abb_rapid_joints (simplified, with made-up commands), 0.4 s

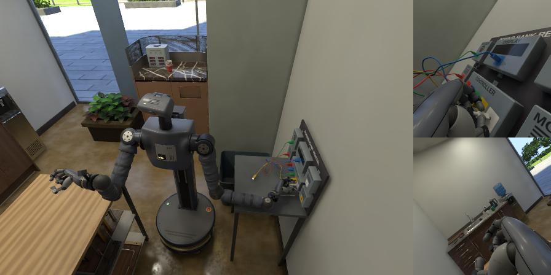R joints 50 8 -19 111 -85 -109 96, 506 -375 449, 63 -76 -16, -73 -65 23, 17, tips 17 24 106, 17 69 107, 6 43 74, -10 41 66, -21 39 60. L joints 15 10 85 82 -111 -54 161, 40 776 90, -27 95 -12, 91 21 -36, 1, tips 15 -35 107, 19 -55 110, 6 -45 63, -10 -43 56, -22 -42 51. Torso joints 677. Base. Camera 932 412 1142, -76 -16 -63, -18 98 -3
T_ROB_R: MoveAbsJ [49.6,8.2,-18.6,110.8,-85.4,-108.6,96.1], v10, fine, tool0;
T_ROB_R: g_MoveTo 17.1;
T_ROB_R: Set_thumb [17.2,24.2,106.1];
T_ROB_R: Set_index [17.0,69.3,107.4];
T_ROB_R: Set_middle [6.0,43.5,74.2];
T_ROB_R: Set_ring [-9.6,40.5,65.9];
T_ROB_R: Set_little [-21.0,38.9,59.7];
T_ROB_L: MoveAbsJ [15.2,9.6,85.4,81.8,-111.3,-54.4,160.6], v10, fine, tool0;
T_ROB_L: g_MoveTo 0.6;
T_ROB_L: Set_thumb [14.9,-34.5,106.6];
T_ROB_L: Set_index [18.8,-55.2,109.7];
T_ROB_L: Set_middle [6.5,-45.1,63.1];
T_ROB_L: Set_ring [-9.8,-42.5,56.3];
T_ROB_L: Set_little [-22.1,-41.9,51.3];
Set_torso [677.1];
Set_base [0.0,0.0,0.0];

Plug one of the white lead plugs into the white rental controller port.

T_ROB_R: MoveAbsJ [49.7,8.0,-18.9,110.8,-85.7,-108.7,95.9], v10, fine, tool0;
T_ROB_R: g_MoveTo 17.3;
T_ROB_R: Set_thumb [16.6,25.0,105.6];
T_ROB_R: Set_index [16.4,69.7,107.4];
T_ROB_R: Set_middle [6.0,43.5,74.1];
T_ROB_R: Set_ring [-9.6,40.6,65.7];
T_ROB_R: Set_little [-20.8,38.9,59.8];
T_ROB_L: MoveAbsJ [15.7,12.5,86.0,77.7,-112.6,-54.2,162.3], v50, fine, tool0;
T_ROB_L: g_MoveTo 0.0;
T_ROB_L: Set_thumb [21.8,-61.7,87.1];
T_ROB_L: Set_index [25.8,-28.3,85.6];
T_ROB_L: Set_middle [6.5,-44.9,62.6];
T_ROB_L: Set_ring [-10.8,-43.5,55.3];
T_ROB_L: Set_little [-21.3,-41.5,51.0];
